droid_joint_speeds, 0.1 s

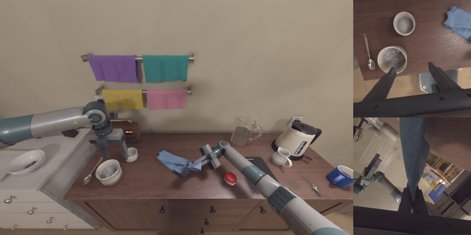R joints 36 28 -44 75 133 -94 58, 488 -67 233, -53 85 0, -74 -46 -49, 5. L joints 88 58 -89 121 -91 90 -116, 509 300 306, 0 0 -100, 1 -100 0, 89. Torso joints 752. Base. Head 0 35. Camera 144 1 802, 82 0 -58, 0 -100 0

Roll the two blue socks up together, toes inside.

[0.00, 0.11, 0.03, -0.01, 0.04, -0.01, 0.09, 0.97, 0.00, 0.00, 0.00, 0.00, 0.00, 0.00, 0.00, 0.30, 0.000, 0.000, 0.000, 0.00, 0.00, 0.00]
